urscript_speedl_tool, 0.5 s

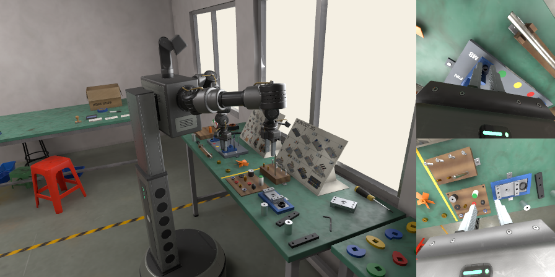R 266 593 1297, 0 100 0, 35 0 -94, 41. L 53 764 1764, 2 100 0, -71 1 71, 17. Base. Camera 810, -3 36 93, 100 7 0

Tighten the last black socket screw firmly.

speedl(in_tool([0.000, 0.000, 0.000, 0.00, 0.00, 0.00]), a=5) # right
rq_move(160) # right
speedl(in_tool([0.000, 0.001, -0.048, 0.00, 0.00, 0.00]), a=5) # left
rq_move(216) # left
set_base([0.000, 0.000, 0.000])
